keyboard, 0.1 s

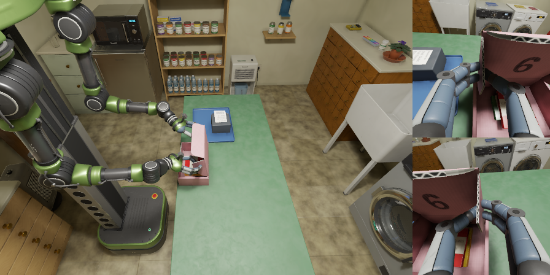R -49 860 587, 90 41 10, 10 0 -99, 0, tips 0 -8 143, 12 7 145, -12 7 145. L -50 859 811, 90 42 -8, -9 0 -100, 0, tips 0 7 144, 12 -8 146, -12 -8 145. Base. Camera 1870, -1 74 67, 100 1 0

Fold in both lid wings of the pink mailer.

R> a7 f9 q1 l2 L> a7 f9 e1 l2
